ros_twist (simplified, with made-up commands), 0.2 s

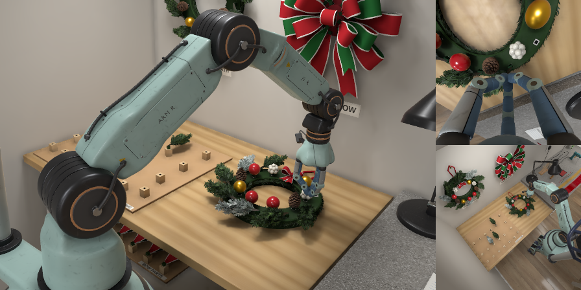R 563 -185 90, 1 -1 -100, 42 -91 1, 0, tips 0 -7 146, 5 2 146, -5 2 146. Base. Camera -390 -549 690, 74 52 -43, 59 -81 3

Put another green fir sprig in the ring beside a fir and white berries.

twist: {linear: {x: -0.019, y: 0.182, z: 0.065}, angular: {x: 0.00, y: 0.00, z: 0.59}}
gripper: {position: 0.043}
thumb: {thumb_x: 0.000, thumb_y: -0.005, thumb_z: 0.006}
index: {index_x: 0.002, index_y: 0.002, index_z: 0.006}
middle: {middle_x: -0.001, middle_y: 0.002, middle_z: 0.007}
cmd_vel: {linear: {x: 0.000, y: 0.000}, angular: {z: 0.00}}
